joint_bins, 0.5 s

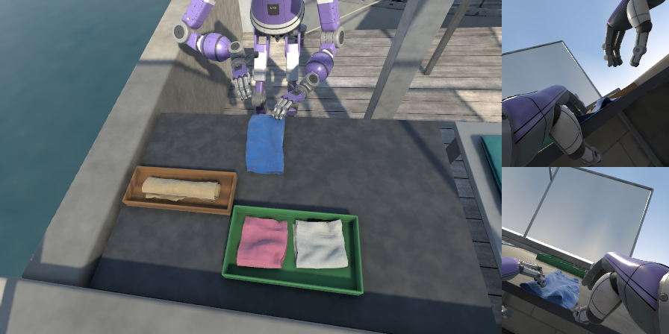R joints 52 48 -67 128 -40 -57 98, 483 -68 862, 64 31 -71, 74 0 67, 41, tips 15 19 124, 21 75 125, 4 75 125, -13 76 122. L joints 26 19 -21 97 -44 9 60, 534 60 789, 71 -41 -58, -50 29 -82, 69, tips 15 -5 125, 21 -89 126, 4 -89 126, -13 -90 122. Torso joints 396. Base. Camera 1305 132 1647, -51 -16 -85, -13 99 -11

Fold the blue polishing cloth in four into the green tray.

128 128 128 128 128 128 128 109 128 128 128 128 128 128 128 128 128 128 128 128 128 120 133 118 128 138 121 184 128 128 128 128 128 128 128 128 128 128 128 128 128 128 128 128
